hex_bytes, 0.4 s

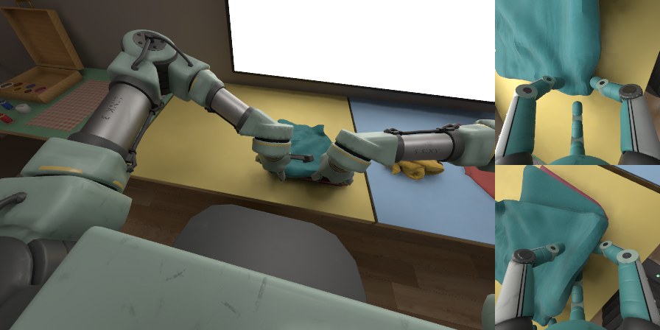R 271 473 306, 25 90 36, -18 41 -90, 45, tips 0 -30 147, 26 15 147, -26 15 147. L 96 469 338, 19 91 37, 32 30 -90, 46, tips 0 31 147, 27 -15 147, -27 -16 147. Base. Camera 543, 0 81 58, 100 0 0

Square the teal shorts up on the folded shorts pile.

89D75066971D74089FAF98008008008008008008008008007B474765078478A70FAE2800800800800800800800800800800800800
